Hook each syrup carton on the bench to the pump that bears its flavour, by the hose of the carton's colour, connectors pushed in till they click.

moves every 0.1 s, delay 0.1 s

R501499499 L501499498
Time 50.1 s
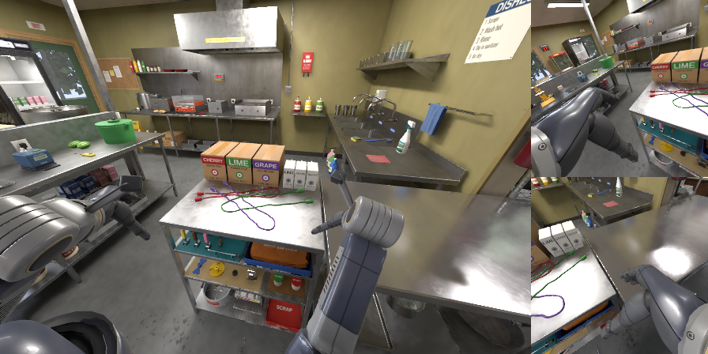C529 R547595348460580546586514550096t515488623i521606624m504606625r487607622l472604602e510606269 L424571331508588548561534428096t515512623i521394624m504394625r487393622l472396602e383588265

hold
Ri501500500r500489501l500498501
R500500498i502500500m501500500r500458494l502476507
Ri502500500m502500500r502437467l506446496
Rm502500500r503451448l507440468
Rl505463455
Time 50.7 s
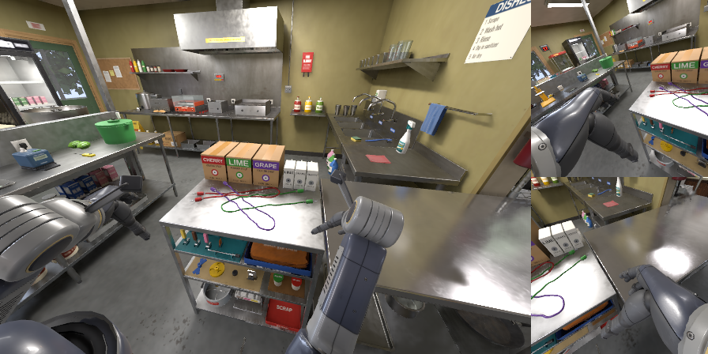C529 R547595348460580546586514550096t515488623i523605624m505606625r489549601l476561605e510606268 L424571331508588548561534428096t515512623i521394624m504394625r487393622l472396602e383588265

Rl501490466
Rl500500486
Rt500501500i500498501m500499500r500500495l500501494
R493502502499500498500t500509501i500488501m500491500 L503501504502503502500
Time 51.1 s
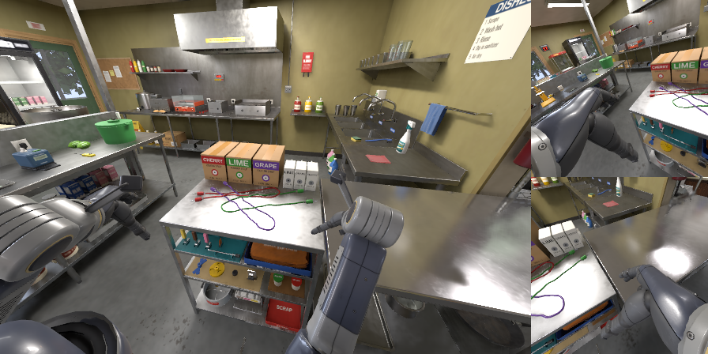C529 R547595348460580546586514550096t515488623i523606624m506606625r490540571l478538563e510606268 L424571331508588548561534428096t515512623i521394624m504394625r487393622l472396602e383588265

R481507507498499495500t500511501i500486501m500488500 L506503512504509504500
R467512514497498492500t500514501i501489500m500488500 L509506521507515506500e516540502
R456517519495498490500t500512500i501490500m500488500 L511509529509520508500e529560510
R451519522495498488500t500512500i500489500m500488500 L513511533510523509500e542566515
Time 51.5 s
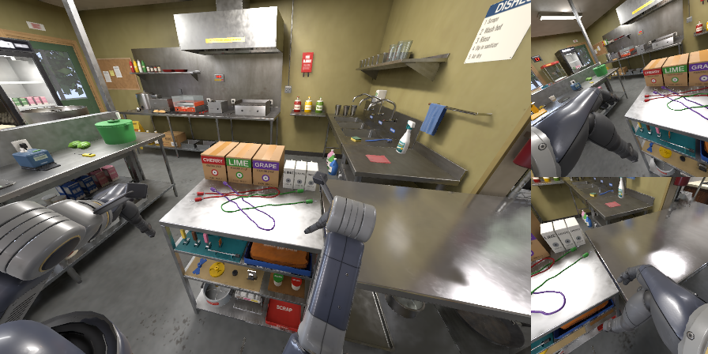C529 R536599353467585542586508551075t515502624i524591626m506593625r490540566l479539560e508608265 L427573339510584553545543422096t515512623i521394624m504394625r487393622l472396602e390604267

R451519522495497488500t500513500i500489500m500488500 L514511534511524509500e549560514
R455517519495497489500t500512500i500489500m500488500 L514511533511524510500e543545507
R461514516496498490500t500510500i500488500m500488500 L514511533511523510500
R474509510497499493500t500509500i500494500m500490500 L514510533511523510500
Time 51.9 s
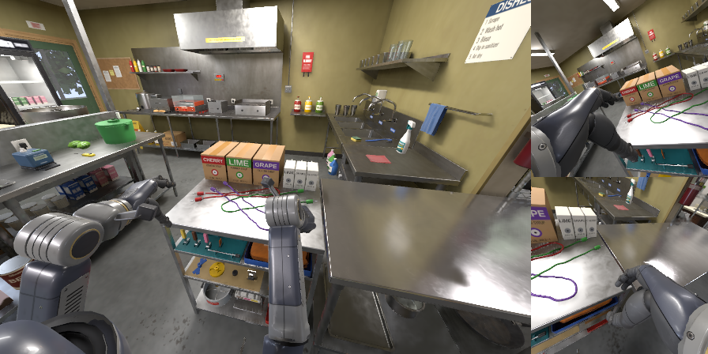C529 R518607361480592534584498554049t515515624i524578626m506579625r490540566l479539560e506606264 L432578353518579559513557419096t515512623i521394624m504394625r487393622l472396602e405621271

R490503503t500502500i500495500m500495500 L512510532511523509500
R499500499t500503500m500497500 L512509530510521508500
Rt500502499i500496499m500498499 L510507526509518507500
Rt501512497i499493498m500493498r500501498l500500498 L507504517507512505500
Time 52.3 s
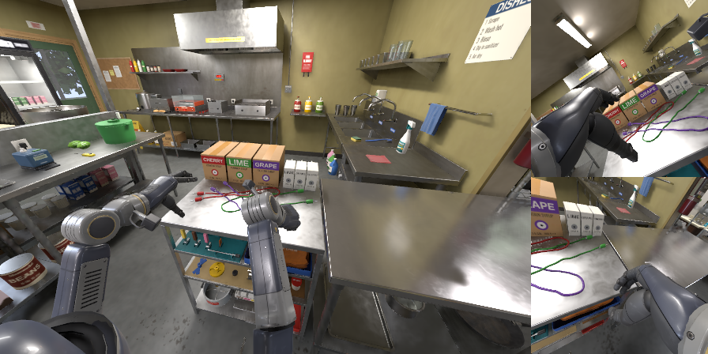C529 R511610364486594531584494554032t515522624i524569626m506570625r490540566l479539560e506604266 L439583370530572562475569432096t515512623i521394624m504394625r487393622l472396602e410624274

Rt500503500i500498500m500498500r500500499l500500499 L503501506
Rt500508498i500497499m500497499r500500498l500500498
Rt499496502i500504501m500504501r500500501l501500501 L501498498500500500500
hold
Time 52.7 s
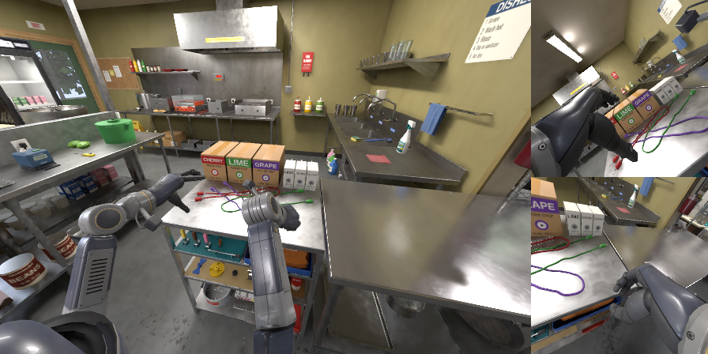C529 R511610363486594531584495555020t515530623i524564624m506565624r490540565l478539558e506604265 L440584373532570563468571437096t515512623i521394624m504394625r487393622l472396602e410624275

Rt500495501i500504501l500500501
hold
L501499498
R501498498 L501499497
L501499497
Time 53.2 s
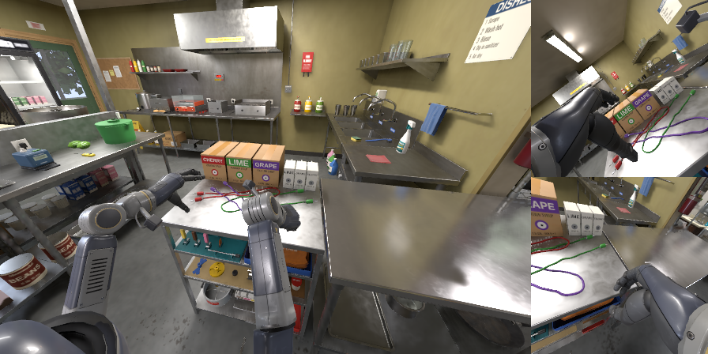C529 R511610363486594531584495555029t515525624i523569626m506569625r490540566l478539559e506604265 L440583373533570563468571437096t515512623i521394624m504394625r487393622l472396602e410624275

hold
L501499498
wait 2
B504504501
B510510502
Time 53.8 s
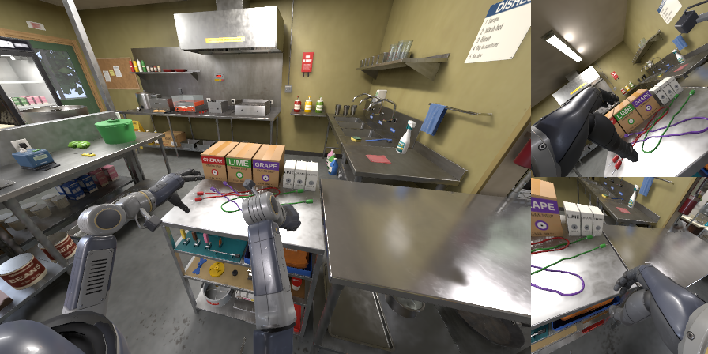C529 R511609363486594531584495555029t515525624i523569626m506569625r490540566l478539559e505604266 L440583373532570563468571437096t515512623i521394624m504394625r487393622l472396602e410624275

B516516503
B522521505
B528527506
B533533507
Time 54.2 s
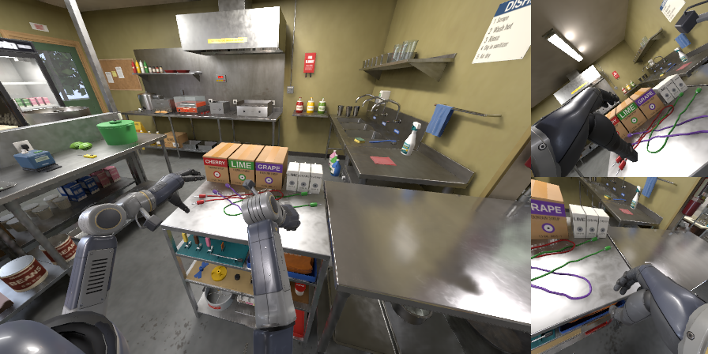C529 R511609364486594531584495555029t515525624i523569626m506569625r490540566l478539559e505604267 L440583373532570563468571437096t515512623i521394624m504394625r487393622l472396602e410624276

B537537508
B541540509
B544543510
B546546510
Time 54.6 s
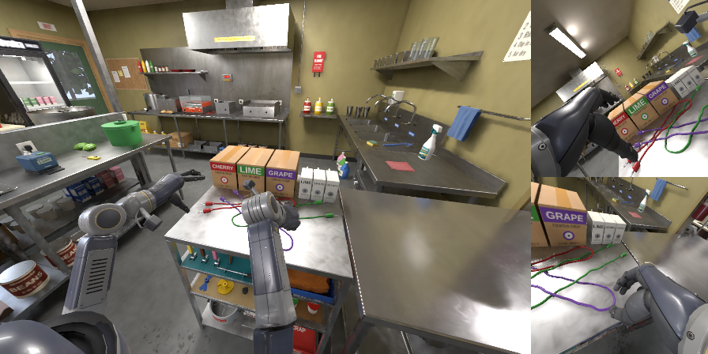C529 R511610364486594531584495555029t515525624i523569626m506569625r490540566l478539559e504604269 L440583373532570563468571437096t515512623i521394624m504394625r487393622l472396602e408624278

B547547510
B548548510
B549547510
B549545508
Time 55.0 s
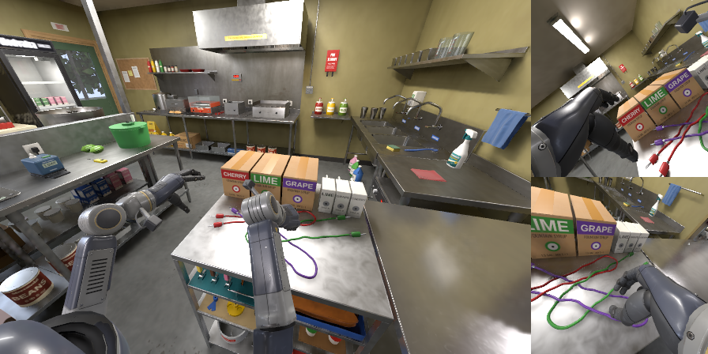C528 R511609364486594532584494555029t515525624i523569626m506569625r490540566l478539559e504604271 L440583374532570563468571438096t515512623i521394624m504394625r487393622l472396602e408624280

B545544510
B542542509
B538539509
B533534508
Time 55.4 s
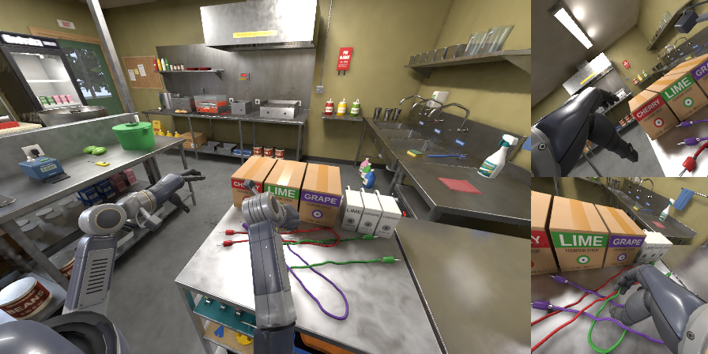C529 R512610363486594531584495555029t515525624i523569626m506569625r490540566l478539559e504604267 L440584372533571563468571437096t515512623i521394624m504394625r487393622l472396602e409624275

B529529507
B524524506
B519519504
B512513503
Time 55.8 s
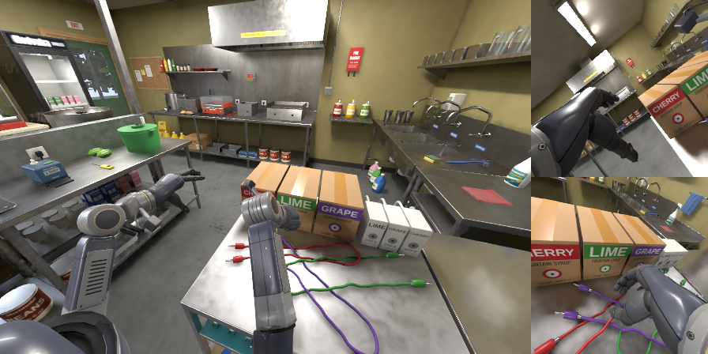C529 R512610363486594531584495555029t515525624i523569626m506569625r490540566l478539559e506604266 L440584372533571563468571437096t515512623i521394624m504394625r487393622l472396602e410624275

B506506501
hold
hold
hold
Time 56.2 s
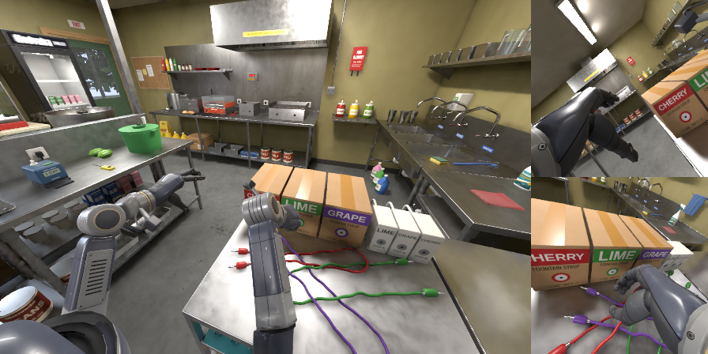C529 R512609363486594531584495555029t515525624i523569626m506569625r490540566l478539559e506604265 L440583372533570563468571437096t515512623i521394624m504394625r487393622l472396602e410624274

hold
hold
hold
hold
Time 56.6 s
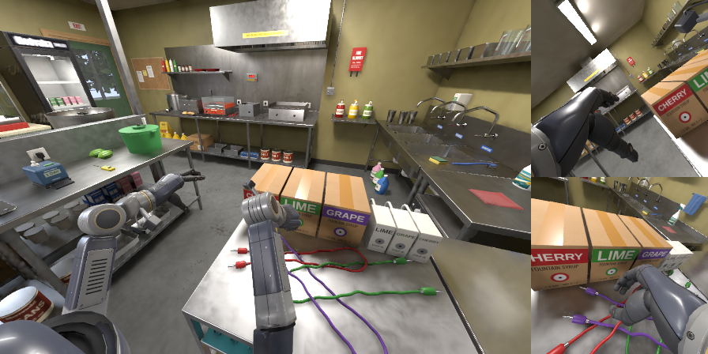C529 R511610363486594531584495555029t515525624i523569626m506569625r490540566l478539559e506604265 L440584373532571563468571437096t515512623i521394624m504394625r487393622l472396602e410624275

hold
hold
R501501500
R502512506
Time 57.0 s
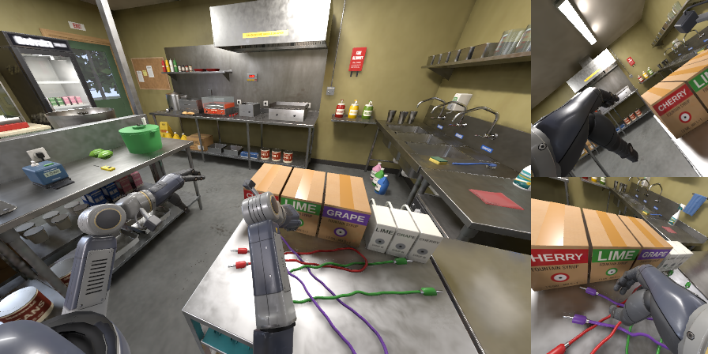C529 R511609363486594531584495555029t515525624i523569626m506569625r490540566l478539559e506604266 L440583373532570563468571437096t515512623i521394624m504394625r487393622l472396602e410624275

R504525512500501500500
R506537519
R506544523501501500500
R505537519
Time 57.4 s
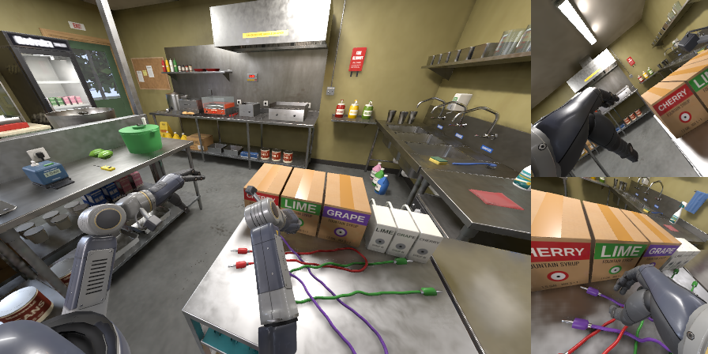C529 R513622371486594531584495554029t515525624i523569626m506569625r490540566l478539559e511607268 L440583373532570563468571437096t515512623i521394624m504394625r487393622l472396602e410624275

R504524512500501501500
R502510505
R501502500
hold
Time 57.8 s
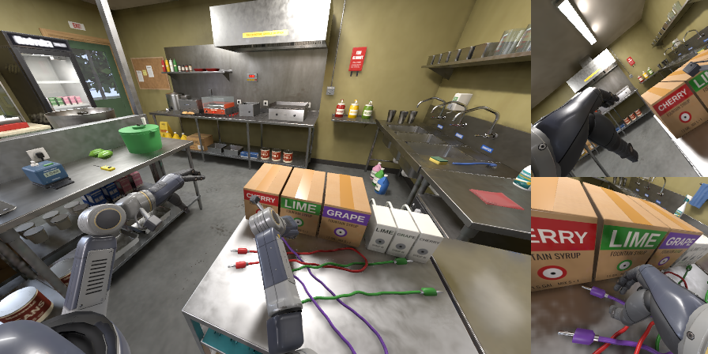C529 R514632376486594531585495553029t515525624i523569626m506569625r490540566l478539559e513607270 L440583373532571563468571437096t515512623i521394624m504394625r487393622l472396602e410624274

hold
hold
R500506509
R499513519501499500500
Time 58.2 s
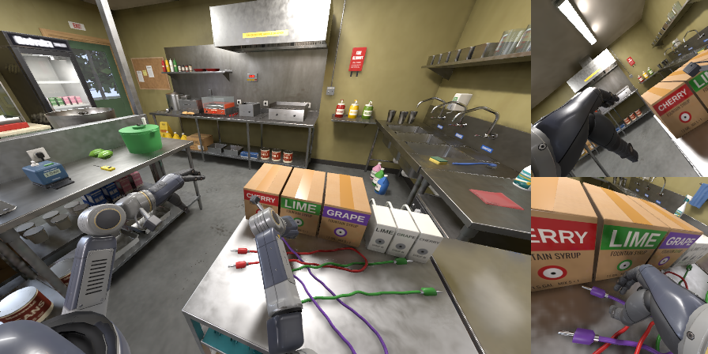C529 R514632376486594531585495553029t515525624i523569626m506569625r490540566l478539559e513606271 L440583373532570563468571437096t515512623i521394624m504394625r487393622l472396602e410624275

R499519521
R499523518
R500519510
R500511503
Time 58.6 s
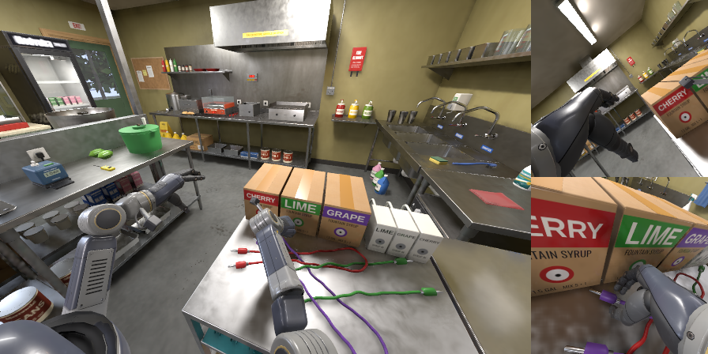C529 R513642385486594532584495553029t515525624i523569626m506569625r490540566l478539559e518602277 L440584373532571563468571437096t515512623i521394624m504394625r487393622l472396602e410624274

hold
R500500498500500500500
Rt500503500i500495500m500496500
Rt500504500
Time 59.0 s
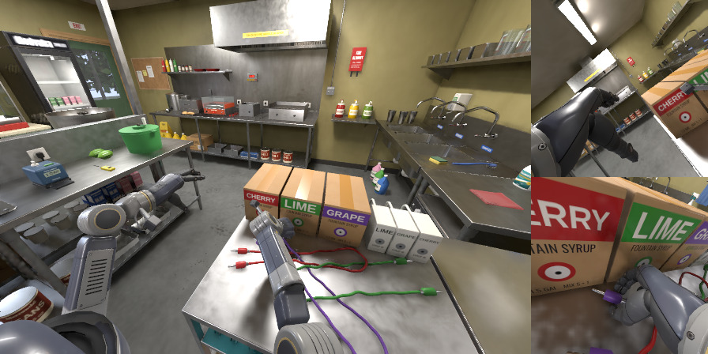C529 R513643386486594532584494553029t515525624i523569626m506569625r490540566l478539559e518602278 L440583373532570563468571437096t515512623i521394624m504394625r487393622l472396602e410624275

R501501498t500504500i500494500m500495500
Rt500503500i500494500m500496500
Rt500503500i500494499m500496500
Rt500499500i500499499m500496500
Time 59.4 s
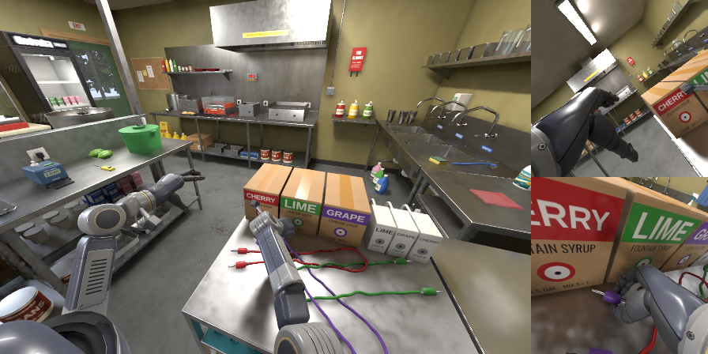C529 R513643386486594532584494553020t515529624i524562626m506564625r490540566l478539559e518602278 L440583373532570563468571437096t515512623i521394624m504394625r487393622l472396602e410624275

R500501498m500496500
Rm500496500
Ri500501500m500496500
Rm500496500
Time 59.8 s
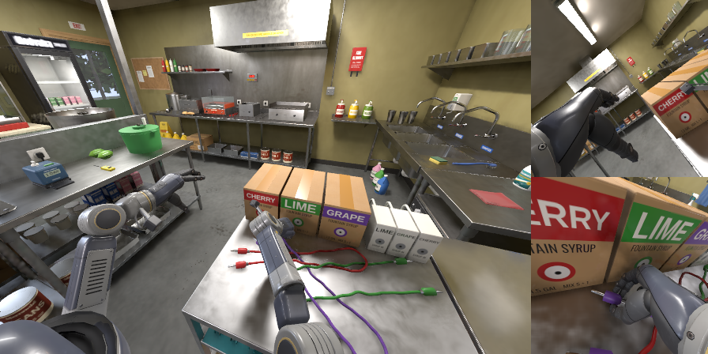C529 R513643386486594532584494553019t515527624i524562625m506560625r490540566l478539559e518602278 L440583373532570563468571437096t515512623i521394624m504394625r487393622l472396602e410624275

Rt500501500m500501500
Rt501514497i499495499m499496498r500500499l501500499
Rt502526491i498489496m499490495r500500497l501500497
Rt503532486i498485494m499485492
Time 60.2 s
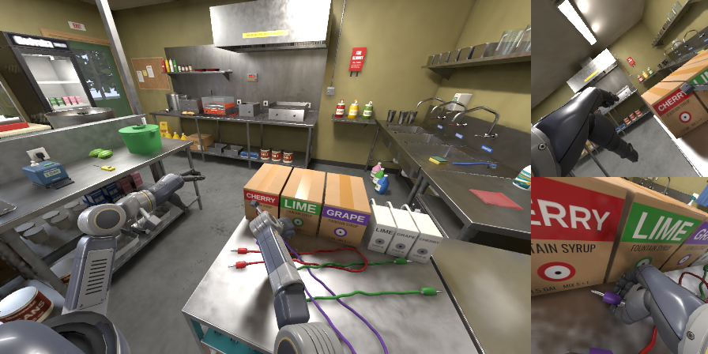C529 R513643386486594532584494553016t515530624i524562625m506560625r490540565l479539559e518602278 L440583373532570563468571437096t515512623i521394624m504394625r487393622l472396602e410624275

Rt503530487i498484494m499484492r500500497l501500497
Rm499484493r500500497
Rr500500497l500500498
Ri496484494m500487494r500500497l500500498
